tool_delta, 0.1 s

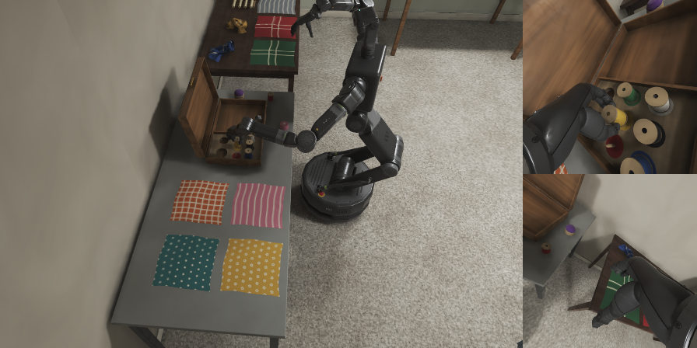R 230 1213 2046, 0 100 0, -99 0 17, 96, tips 15 -12 123, 21 106 124, 4 106 125, -13 107 122, -28 104 102. L -157 1450 1387, -1 100 0, 70 1 -71, 29, tips 15 -24 124, 24 -69 125, 6 -68 125, -10 -43 56, -22 -42 51. Base. Camera 2336, -1 78 62, 100 2 0

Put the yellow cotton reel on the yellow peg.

R500500500 L501500505500500500486t503478493i498515496m500508497r500500500l500500500
